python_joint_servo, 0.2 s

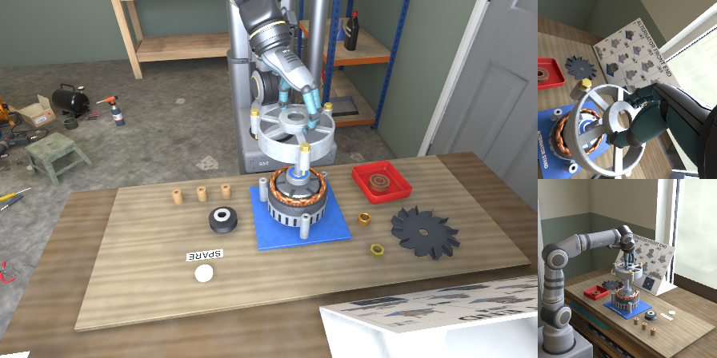R joints -14 -5 -26 91 24 66 -47, 459 -17 249, -1 -1 -100, 87 49 -1, 51, tips 14 7 105, 20 71 105, 5 71 105. Torso joints 404. Base. Camera 913 -127 527, -74 10 -67, 14 99 -1
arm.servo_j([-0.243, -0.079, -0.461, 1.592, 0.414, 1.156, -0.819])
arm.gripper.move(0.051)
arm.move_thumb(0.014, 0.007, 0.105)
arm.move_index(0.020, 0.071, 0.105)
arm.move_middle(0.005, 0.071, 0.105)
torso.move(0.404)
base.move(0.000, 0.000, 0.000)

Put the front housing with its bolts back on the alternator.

arm.servo_j([-0.258, -0.106, -0.437, 1.697, 0.405, 1.068, -0.817])
arm.gripper.move(0.036)
arm.move_thumb(0.016, 0.042, 0.097)
arm.move_index(0.019, 0.053, 0.103)
arm.move_middle(0.005, 0.054, 0.101)
